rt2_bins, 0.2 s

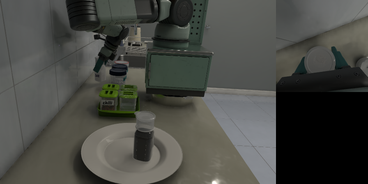R -147 -367 87, -9 -46 -88, -98 18 0, 54. Camera 924 -150 366, -94 -1 -35, -3 100 5

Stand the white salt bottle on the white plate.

0 145 121 132 129 129 156 134
